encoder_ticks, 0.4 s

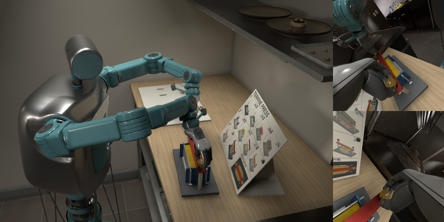R joints 120 11 -112 83 83 -96 124, 563 -111 157, 0 0 -100, 55 -83 0, 23, tips 15 26 124, 25 64 126, 7 65 125. L joints 104 45 -91 94 115 -62 -35, 507 135 154, 0 0 -100, -17 99 0, 23, tips 16 -29 124, 23 -67 125, 6 -67 125. Torso joints 288. Base. Camera 545 -1025 893, -11 86 -50, 99 12 0
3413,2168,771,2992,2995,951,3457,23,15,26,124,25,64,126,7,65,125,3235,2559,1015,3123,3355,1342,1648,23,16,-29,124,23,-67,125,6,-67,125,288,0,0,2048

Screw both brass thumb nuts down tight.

3387,2114,776,2881,3047,872,3556,7,20,58,112,21,46,119,6,49,118,3212,2508,1045,3026,3435,1232,1434,8,18,-60,111,21,-50,119,5,-51,118,288,0,0,2048
